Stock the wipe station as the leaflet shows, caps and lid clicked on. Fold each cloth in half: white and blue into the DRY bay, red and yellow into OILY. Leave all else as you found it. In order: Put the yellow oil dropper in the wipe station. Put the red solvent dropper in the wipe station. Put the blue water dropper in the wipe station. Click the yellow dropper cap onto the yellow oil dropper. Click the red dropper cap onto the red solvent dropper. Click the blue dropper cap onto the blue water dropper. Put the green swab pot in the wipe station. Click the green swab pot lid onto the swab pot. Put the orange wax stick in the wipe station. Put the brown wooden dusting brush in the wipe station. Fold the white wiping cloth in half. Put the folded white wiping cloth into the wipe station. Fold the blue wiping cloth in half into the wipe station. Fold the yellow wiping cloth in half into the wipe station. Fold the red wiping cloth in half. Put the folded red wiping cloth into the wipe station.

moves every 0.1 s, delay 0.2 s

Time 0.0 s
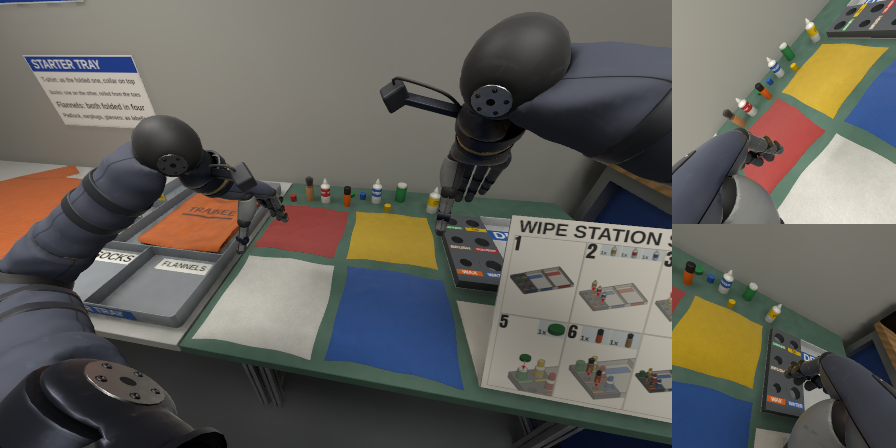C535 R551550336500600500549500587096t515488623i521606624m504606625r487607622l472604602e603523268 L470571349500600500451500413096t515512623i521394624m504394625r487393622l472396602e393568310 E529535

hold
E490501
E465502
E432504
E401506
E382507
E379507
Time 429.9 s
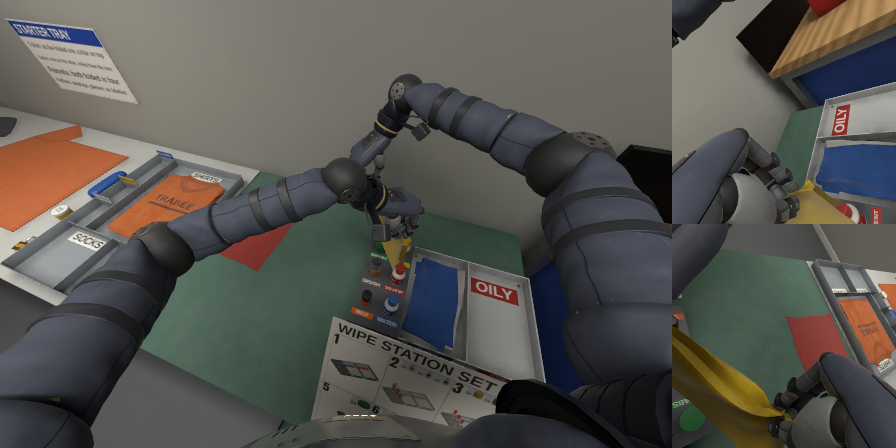C550 R529605378520598506407521470000t516538624i522552626m504552626r487547622l472549610e589552324 L543605335517598506406518470000t515463623i521448625m504448625r488453621l473451609e437580307 E492550

B500500493
B500500482
B500500469
R503499500 L503500499 B500500457
B500500446
B500500438
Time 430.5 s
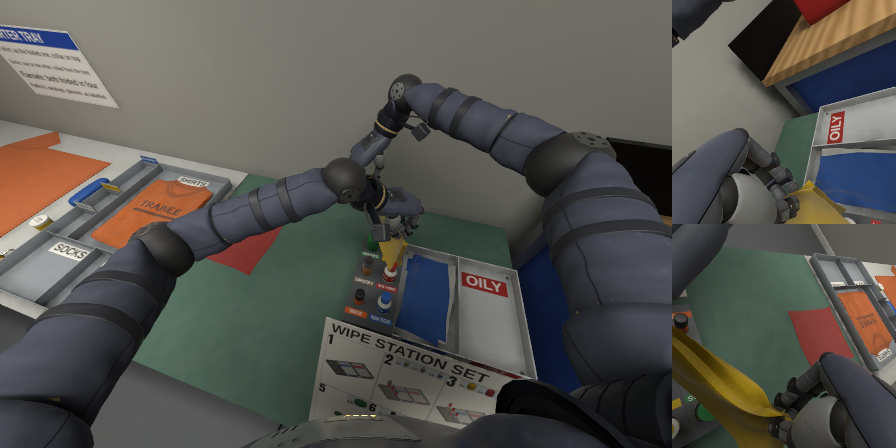C550 R530605378520598506407521470000t516538624i522552626m504552626r487547622l472549610e589552324 L543605335517598506406518470000t515463623i521448625m504448625r488453621l473451609e437580307 E492550

R501500499 B500500432
B500500427
R501500499 L501499500 B500500425
B500500426
B500500428
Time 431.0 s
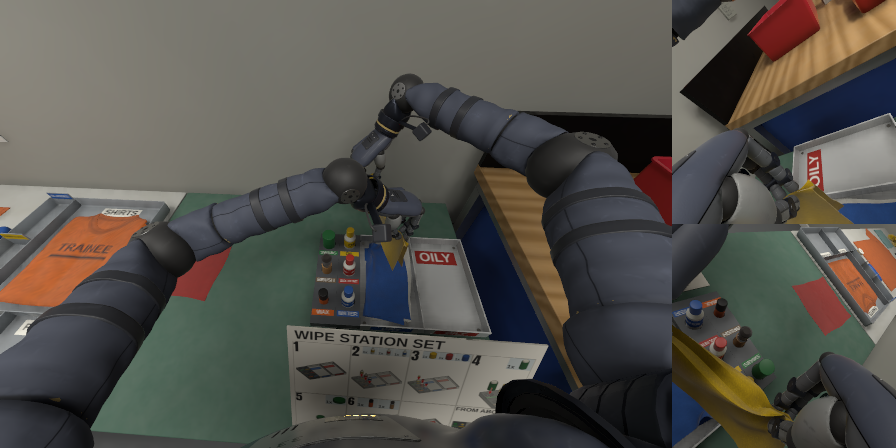C550 R530605378520598506407521470000t516538624i522552626m504552626r487547622l472549610e589552324 L543605335517598506406518470000t515463623i521448625m504448625r488453621l473451609e437580307 E492550

L499500499 B500500433
B500500440
R498499499 B500500449
B500500459
R498500500 B500500470
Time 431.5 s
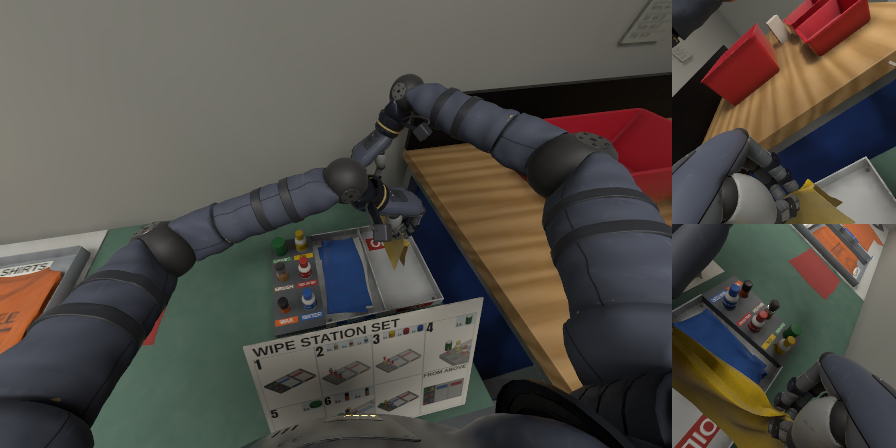C550 R530605378520598506407521470000t516538624i522552626m504552626r487547622l472549610e589552324 L543605335517598506406518470000t515463623i521448626m504448625r488453621l473451609e437580307 E492550

L498499500 B500500483
R497500500 L497499500
hold
L498500500
hold
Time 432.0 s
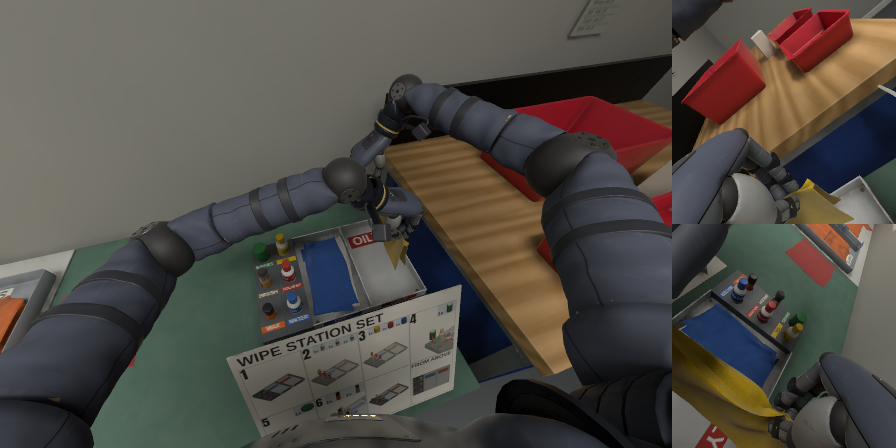C550 R529605378520598506407521470000t516538624i522552626m504552626r487547622l472549610e589552324 L543605335517598506406518470000t516463623i521448626m504448625r488453621l473451609e437580307 E492550

L501500500499500500500
hold
hold
hold
hold
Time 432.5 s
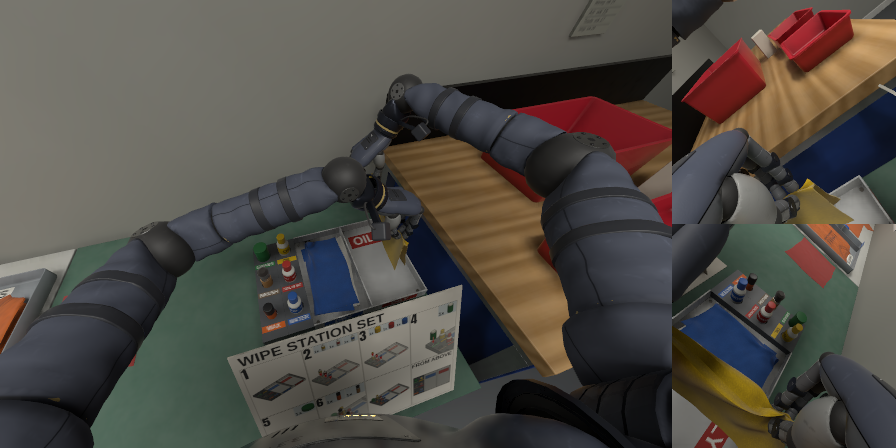C550 R529605378520598506407521470000t516538624i522552626m504552626r487547622l472549610e589552324 L543605335517598505406517470000t516463623i521448626m504448625r488453621l473451609e437580307 E492550

hold
hold
hold
hold
R502503500500500499500 L501503500500500499500
R504506501 L504506501
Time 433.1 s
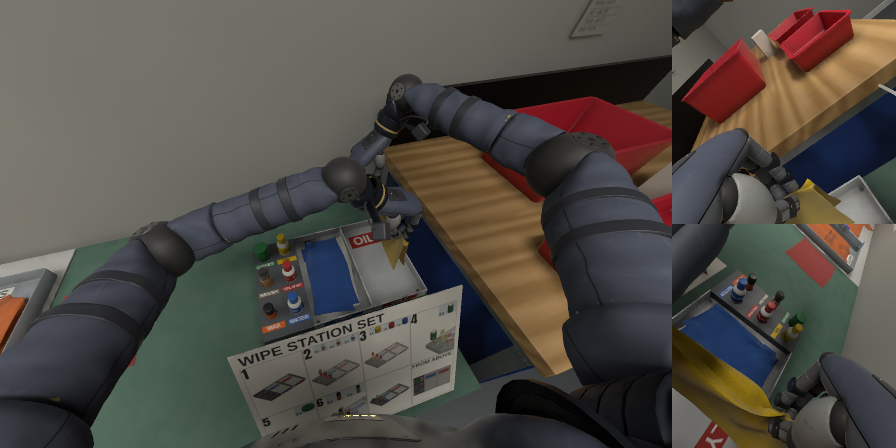C550 R529605378520598506407521470000t516538624i522552626m504552626r487547622l472549610e589552324 L543605335517598505406517470000t516463623i521448626m504448625r488453621l473451609e437580307 E492550

R506509501501500498500 L506509501501500498500
R507512502501500497500 L507512502501500497500
R509514502501500496500 L509515502501500497500
R510516502502500496500 L510516502502500497500
R512518502502500496500 L512519502502500496500
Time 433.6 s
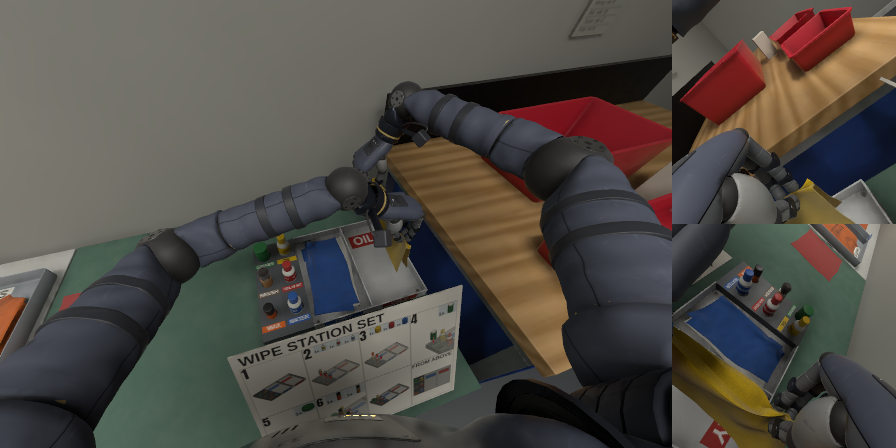C550 R533611379524597507408526471000t516538624i522552626m504552626r487547622l472549610e589554324 L546611336521598506407522470000t516463623i521448626m504448625r488453621l473451609e439585305 E492550

R513520502501500495500 L513520502501500495500
R513521503501500495500 L513521503502500495500
R512520503502500495500 L512520503502500495500
R511518503502500496500 L511518503501500496500
R510515502502500496500e500503500 L509516502501500497500
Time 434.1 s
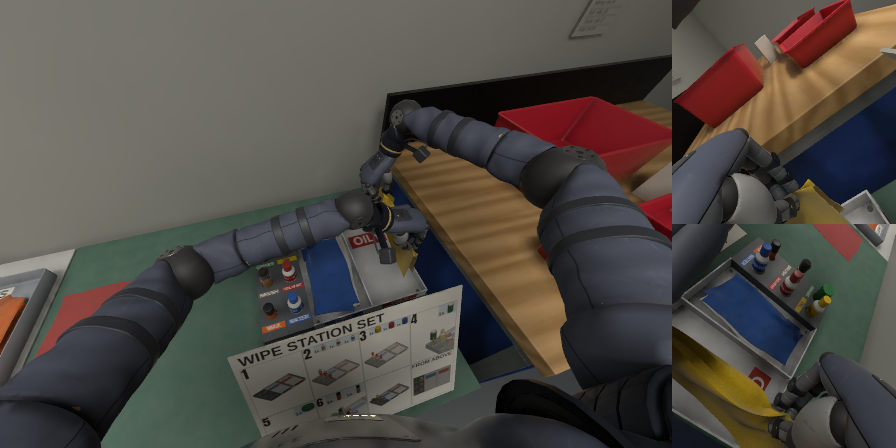C550 R540622381533594510411535472000t516538624i522552626m504552626r487547622l472549610e590558323 L554622338529595509409530471000t516463623i521448626m504448625r488453621l473451609e443593302 E492550

R509514502501500496500e499501500 L509514501502500497500
R507513501501500497500e500503499 L508512501502500497500
R506510501501500498500e501503499 L506511501501500497500
R506508501501500498500 L505508502
R505507501 L504507501500500499500
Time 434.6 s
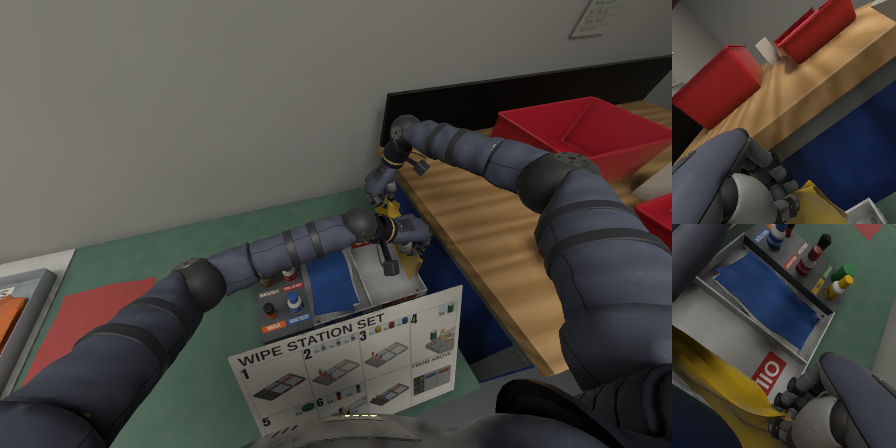C550 R545630382538591512413540473000t516538624i522552626m504552626r487547622l472549610e590560323 L559630339534593511411536472000t516463623i521448626m504448625r488453621l473451609e446597299 E492550

R503505501500500499500 L503505500500500498500
R501503500 L502503500
hold
hold
hold
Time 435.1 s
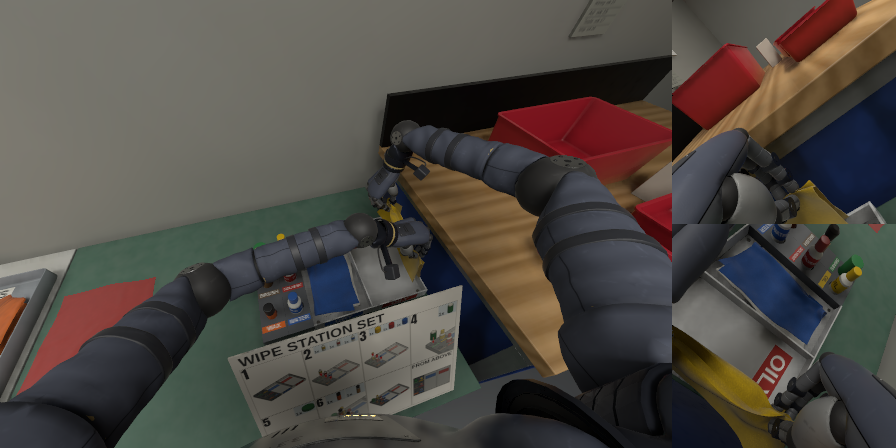C550 R547632382540591512414542473000t516538624i522552626m504552626r487547622l472549610e590561323 L560632339536593511412538472000t516463623i521448626m504448625r488453621l473451609e448598298 E492550

hold
R500499500
hold
hold
hold
hold
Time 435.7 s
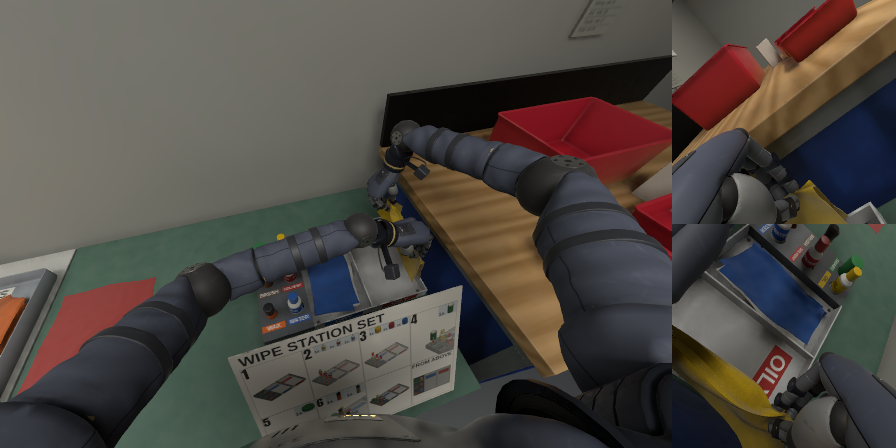C550 R547632382540591513413542473000t516538624i522552626m504552626r487547622l472549610e590561323 L560632339536593511412538472000t516463623i521448626m504448625r488453621l473451609e448598298 E492550

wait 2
R500503500 L500504500
R500507500 L499507500
R500511500 L499510499
R499513499 L497513499500500501500
R498515499 L495515498500500502500
R497514499 L493514497499500503500
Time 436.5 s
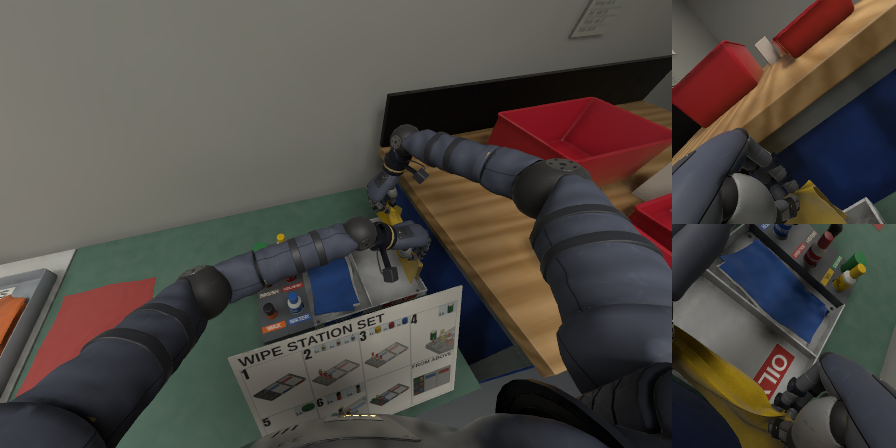C550 R547636382540591512413542473000t516538624i522552626m504552626r487547622l472549610e589563323 L560636339535593511411537472000t516463623i521448626m504448625r488453621l473451609e448600297 E492550

R496513499 L490514497499500504500
R496513499 L489513497499500504500
R497513499500500501500 L489513496498500504500
R496513498 L489512496498500504500
R495512498 L489512496499500505500
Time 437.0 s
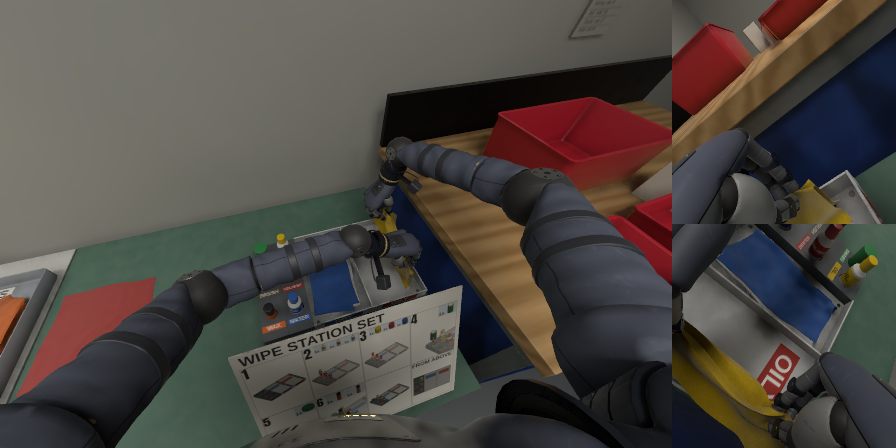C550 R545644382540591512413542473000t516538624i522552626m504552626r487547622l472549610e587568323 L554644338529595509409530471000t516463623i521448626m504448625r488453621l473451609e445601296 E492550

R494512498500500501500 L488512496499500505500
R493512498500500502500 L488512496499500504500
R492512497499500503500 L488512496498500504500
R490512497499500503500 L489512496498500505500
R489512497499500503500e493505500 L489513496499500505500
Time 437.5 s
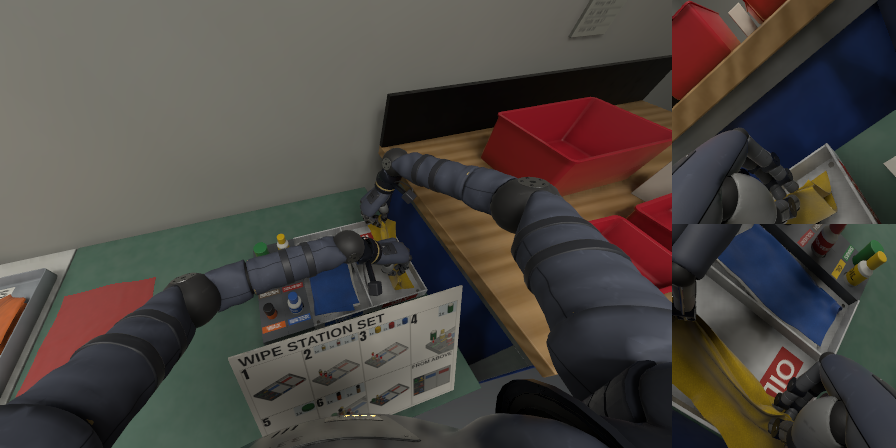C550 R541651380537592511412539472000t516538624i522552626m504552626r487547622l472549610e584572323 L548651335521598506407522471000t516463623i521448626m504448625r488453621l473451609e442602295 E492550

R489511496499500504500 L488512496499500505500
R489511496499500504500 L487511496498500505500
R488511496499500504500 L489511496498500505500
R488511496499500504500 L490511496498500505500
R489510497499500504500 L490510497499500504500e495498501
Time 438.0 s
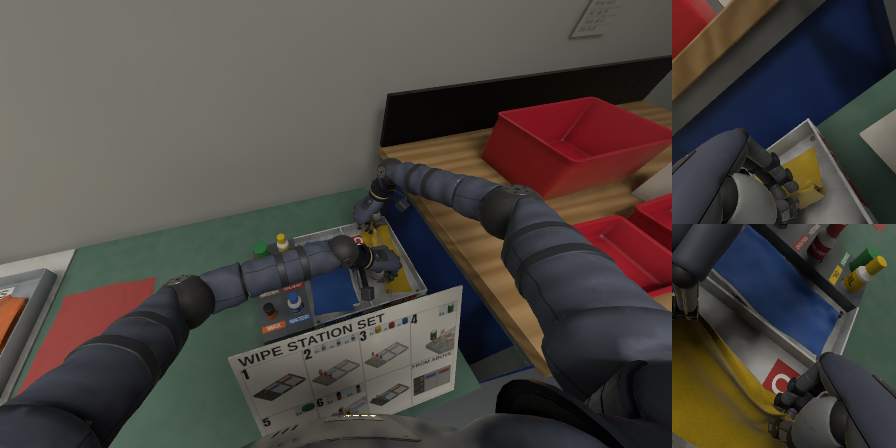C550 R535657378530595509410532471000t516538624i522552626m504552626r487547622l472549610e580576322 L541657333512599504405512470000t516463623i521448625m504448625r488453621l473451609e440603294 E492550

R489508497499500503500 L491508497499500503500
R490506497500500503500 L492506498499500502500
R492505497500500503500 L494505498
R495505497499500502500 L495504498500500502500
R496504498499500502500 L496503498
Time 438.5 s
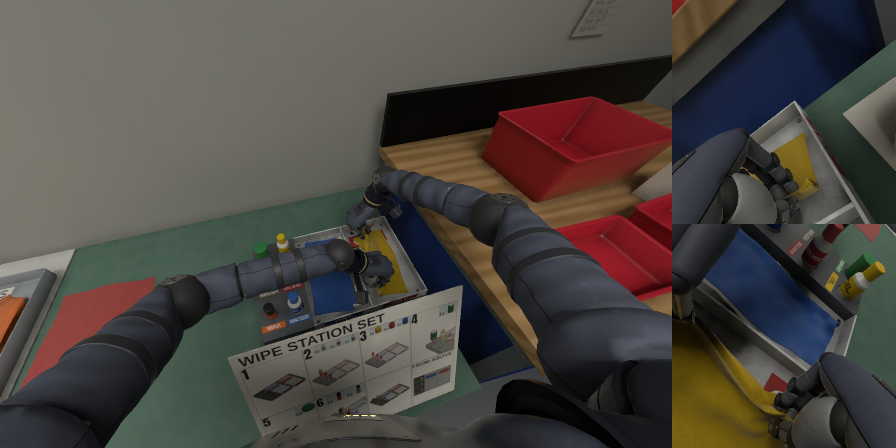C550 R529662377524597508408526471000t516538624i522552626m504552626r487547622l472549610e577580322 L536662332507600502405507470000t516463623i521448625m504448625r488453621l473451609e437602294 E492550

hold
R499500500
hold
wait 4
Le500489509
Le499480515
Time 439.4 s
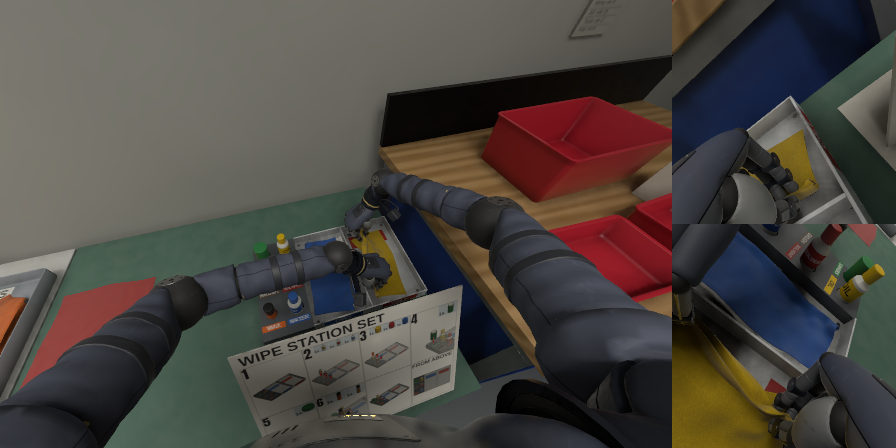C550 R528663376523597507407524471000t516538624i522552626m504552626r487547622l472549610e576581321 L535663331505600502405505470000t516463623i521448625m504448625r488453621l473451609e437602294 E492550

Le500477516
L500500500e501477515
Le503477515
L500500500499500500500
hold
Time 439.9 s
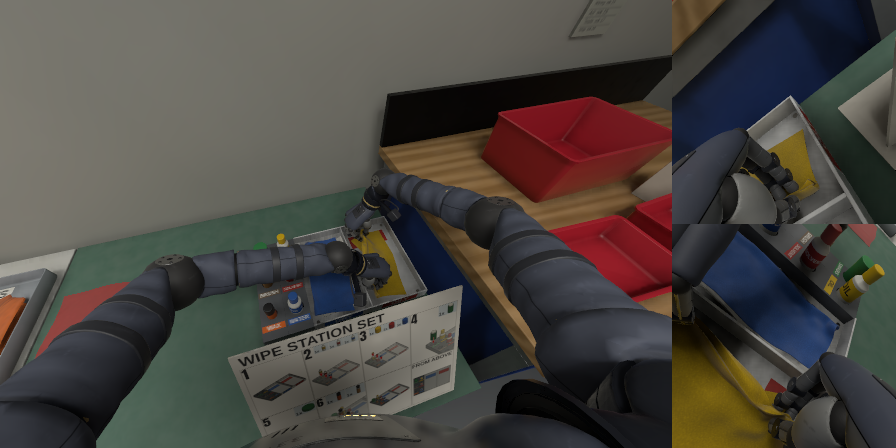C550 R528663376523597507407524471000t516538624i522552626m504552626r487547622l472549610e576581321 L535663331505600502405505470000t516463623i521448625m504448625r488453621l473451609e437590302 E492550

hold
R500497500 L500496500
R500494500 L501492500
R500491500500500501500 L502488500
R500488500499500502500 L503485500
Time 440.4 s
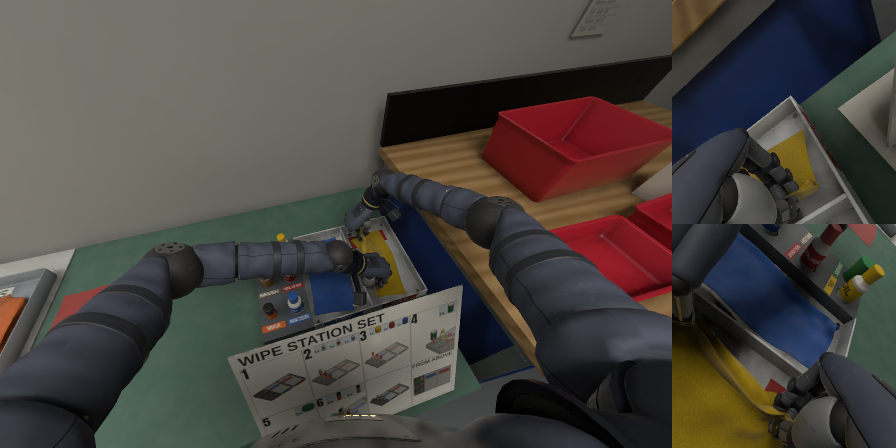C550 R528662376523597507407524471000t516538624i522552626m504552626r487547622l472549610e577580322 L535661332505600501405505470000t516463623i521448625m504448625r488453621l473451609e437589303 E492550

R501486500499500502500 L503482501
R501484500499500502500 L503479501e499487506
R499483499499500502500 L503477501e499485506
R498482499499500502500 L502476501e498487505
R497481498499500503500 L500475499e496487505
